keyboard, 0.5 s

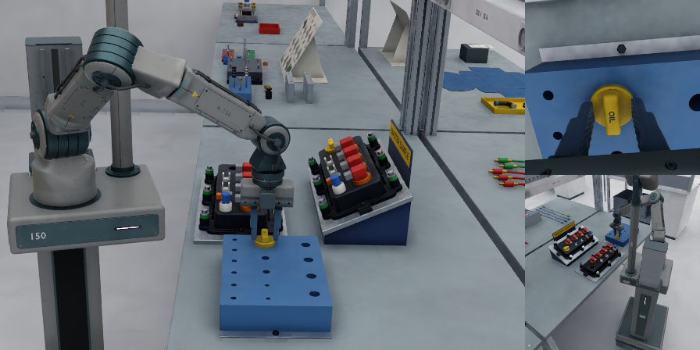R 27 697 1459, -1 100 0, 100 1 3, 36. Base. Camera 780, 1 36 93, 100 -3 0

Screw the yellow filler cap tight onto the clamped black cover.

> r1 x36
